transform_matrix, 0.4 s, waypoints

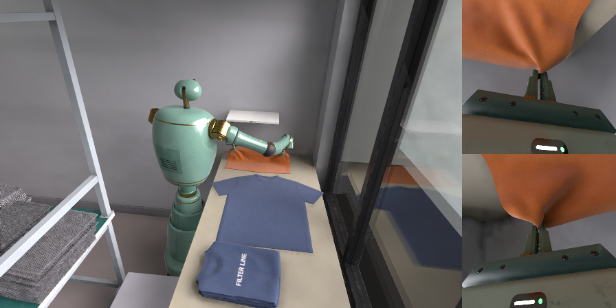R 626 -475 919, 67 23 -70, -32 95 1, 4. L 507 -105 917, 67 23 -71, -32 95 0, 6. Base. Camera -1244 -969 1877, 79 40 -47, 46 -89 1
right matrix: -0.668 -0.316 0.674 0.626 -0.217 0.949 0.229 -0.475 -0.712 0.007 -0.702 0.919; gripper: 0.004
left matrix: -0.667 -0.324 0.671 0.507 -0.231 0.946 0.228 -0.105 -0.709 -0.003 -0.706 0.917; gripper: 0.006
base: 0.000 0.000 0.000

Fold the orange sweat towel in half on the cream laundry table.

right matrix: -0.668 -0.314 0.675 0.626 -0.217 0.949 0.228 -0.476 -0.712 0.006 -0.702 0.919; gripper: 0.000
left matrix: -0.668 -0.325 0.670 0.507 -0.230 0.946 0.230 -0.105 -0.708 -0.001 -0.706 0.917; gripper: 0.007
base: -0.007 -0.003 0.000
